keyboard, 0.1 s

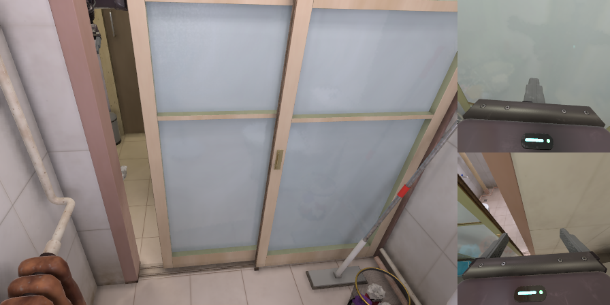R -597 362 1251, 12 57 -82, -99 0 -14, 109. L 43 303 1215, 26 14 -95, -96 0 -27, 0. Camera 1556, 2 56 83, 100 -4 0

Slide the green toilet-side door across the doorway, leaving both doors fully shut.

L> d22 r7 w3
